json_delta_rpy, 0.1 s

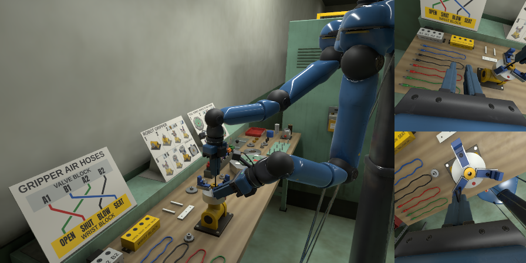R 549 222 1074, 0 0 -100, -50 -87 0, 4. L 493 419 1099, 81 -14 -57, -17 -98 0, 20. Base. Camera 347 1181 1542, 26 -92 -29, -96 -27 -3

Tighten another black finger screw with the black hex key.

{"right": {"position": {"x": 0.1, "y": 0.4, "z": -0.8}, "rotation": {"roll": -0.3, "pitch": -0.1, "yaw": 10.6}, "grip": 0.00}}
